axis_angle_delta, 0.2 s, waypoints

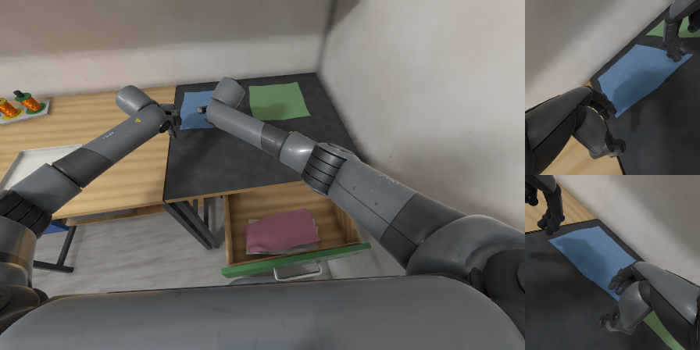R 709 101 853, 0 0 -100, 98 19 0, 49, tips 16 14 123, 27 79 125, 6 80 125, -13 40 67. L 689 298 855, 1 0 -100, -100 -3 -1, 49, tips 16 -14 124, 27 -79 124, 6 -80 125, -13 -40 67. Base. Head -3 57. Camera 119 -3 1389, 54 -3 -84, -5 -100 0

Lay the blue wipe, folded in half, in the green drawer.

right position: 0.0 0.0 0.0; gripper: 4.9; thumb: 0.0 0.0 0.0; index: 0.0 0.0 0.0; middle: 0.0 0.0 0.0; ring: 0.0 0.0 0.1
left position: 0.0 0.0 0.0; gripper: 4.9; thumb: 0.0 0.0 0.0; index: 0.0 0.0 0.0; middle: 0.0 0.0 0.0; ring: 0.0 0.0 0.0
base: 5.4 0.0 0.1
